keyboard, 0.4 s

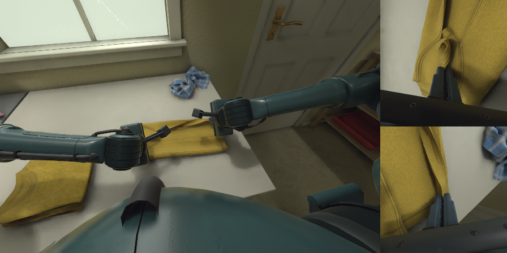R 85 401 385, -14 77 62, -14 -64 76, 3. L -161 402 289, -15 75 65, 20 66 -72, 4. Base. Head -14 49. Camera 1229, 0 75 66, 100 0 0

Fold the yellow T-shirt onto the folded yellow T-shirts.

R> k1 z19 L> d1 r1 s2 k2 z14
